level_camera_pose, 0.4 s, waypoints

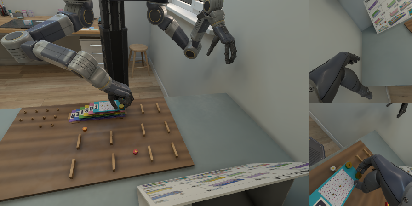R -111 438 528, 0 100 0, 88 0 47, 26, tips 15 27 124, 24 67 126, 6 68 125, -10 40 66, -21 39 60. L 332 279 745, 3 100 -3, -56 4 83, 96, tips 15 12 123, 21 -106 124, 4 -106 125, -13 -107 122, -28 -104 102. Base. Camera 1311, 5 62 79, 100 -8 0
R472610382500600500588500547026t500500500i500500500m500500500r500500500l500500500 L583570436503600497444504583096t500500500i500500500m500500500r500500500l500500500 B500500500

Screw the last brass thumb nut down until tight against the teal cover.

R472610382500600500580500560015t499506500i500495500m500495500l500500499
